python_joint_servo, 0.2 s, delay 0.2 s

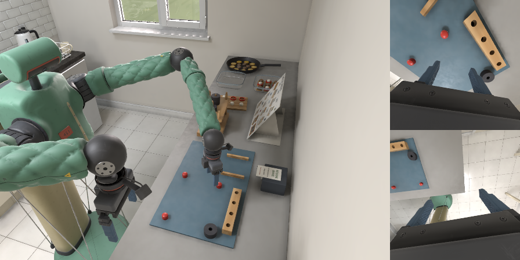R joints -14 124 24 106 123 -86 27, 653 -489 1311, 0 0 -100, 0 -100 0, 110. L joints 106 20 -113 91 -75 73 96, 812 -32 1011, -1 0 -100, 50 -87 -1, 70. Torso joints 689. Base. Camera 935 -865 1900, -18 78 -60, 98 21 -3
right.servo_j([-0.246, 2.165, 0.412, 1.858, 2.148, -1.506, 0.467])
right.gripper.move(0.110)
left.servo_j([1.849, 0.346, -1.978, 1.592, -1.307, 1.266, 1.678])
left.gripper.move(0.070)
torso.move(0.689)
base.move(0.000, 0.000, 0.000)

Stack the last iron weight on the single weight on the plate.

right.servo_j([-0.246, 2.166, 0.412, 1.859, 2.149, -1.505, 0.468])
left.servo_j([1.794, 0.163, -1.957, 1.428, -1.297, 1.263, 1.705])
